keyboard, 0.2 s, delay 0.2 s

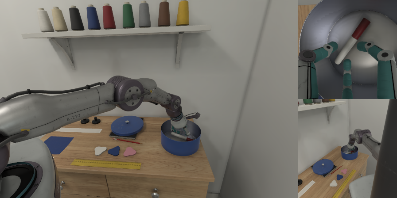R 161 428 578, 36 87 33, -48 47 -74, 37, tips 0 -25 123, 22 13 123, -21 12 123. Camera 494, -1 39 92, 100 3 0

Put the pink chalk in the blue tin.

> a34 r20 s9 k5 q11 l1 z23
